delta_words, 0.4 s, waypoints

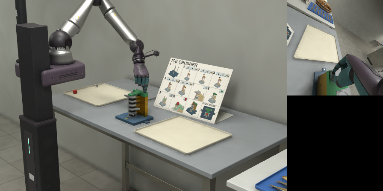R 4 649 2187, 0 100 0, 22 0 -98, 1, tips 16 36 124, 16 58 125, 7 45 63, -10 43 56, -22 42 51. Base. Camera 813, 0 30 95, 100 0 0

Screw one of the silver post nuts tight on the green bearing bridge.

R right 1 away 1 cw 54 close 1t502514495i502486495m500500501r500500500l501499501 B500500500
